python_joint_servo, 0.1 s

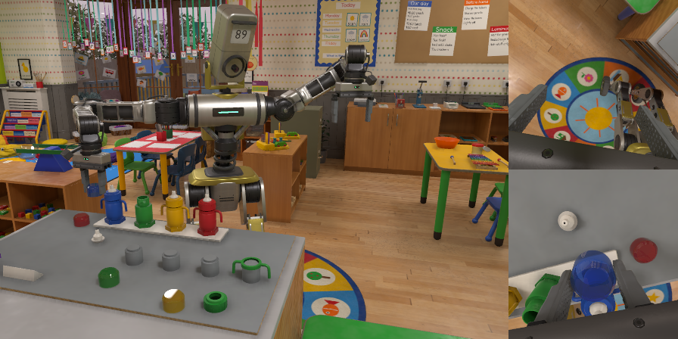R joints 91 104 -92 119 -91 89 44, 281 -465 159, 1 -1 -100, -50 -87 0, 49. L joints -1 118 20 105 123 -99 23, 337 386 371, 0 0 -100, 0 -100 0, 110. Torso joints 420. Base. Camera 1593 -222 571, -94 20 -27, 21 98 0
right.servo_j([1.584, 1.821, -1.605, 2.074, -1.594, 1.550, 0.774])
right.gripper.move(0.049)
left.servo_j([-0.014, 2.068, 0.356, 1.828, 2.144, -1.735, 0.400])
left.gripper.move(0.110)
torso.move(0.420)
base.move(0.000, 0.000, 0.000)

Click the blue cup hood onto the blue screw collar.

right.servo_j([1.657, 1.918, -1.581, 2.239, -1.551, 1.647, 0.843])
right.gripper.move(0.046)
